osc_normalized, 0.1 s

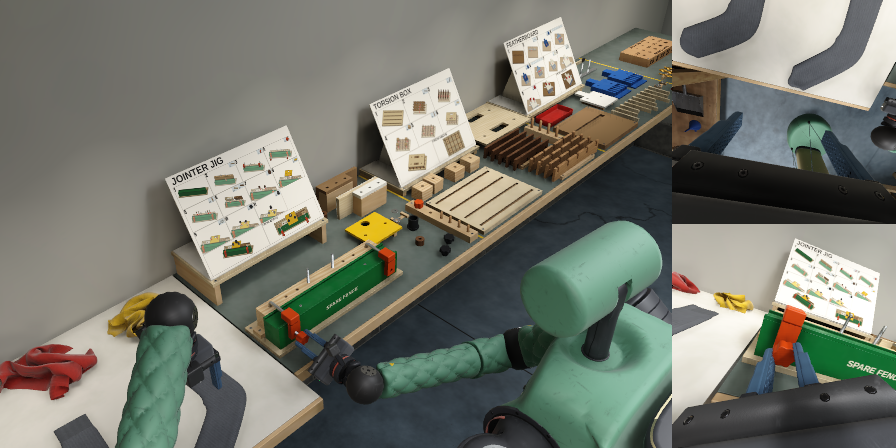R 736 56 53, 100 1 1, 0 -85 52, 26. L 598 450 273, 0 0 -100, 0 -100 0, 110. Base. Camera -220 821 1264, 60 -56 -58, -69 -72 -3

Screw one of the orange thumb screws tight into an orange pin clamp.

[0.006, 0.000, 0.003, 0.348, 0.011, 0.010, 0.79, 0.000, 0.000, 0.000, 0.000, 0.000, 0.000, -1.00, 0.000, 0.000, 0.000]
